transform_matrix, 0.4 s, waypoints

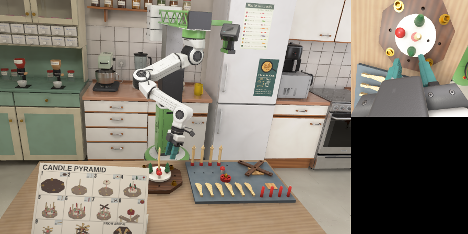R 744 -239 149, 7 -25 -97, -97 -24 -1, 39. Base. Camera 1909 -623 834, -88 30 -36, 30 95 6
matrix: 0.228 -0.971 0.071 0.744 -0.940 -0.239 -0.245 -0.239 0.255 -0.011 -0.967 0.149; gripper: 0.039
base: 0.000 0.000 0.000

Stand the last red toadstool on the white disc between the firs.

matrix: 0.610 -0.775 0.167 0.766 -0.749 -0.632 -0.200 -0.086 0.260 -0.003 -0.966 0.150; gripper: 0.041
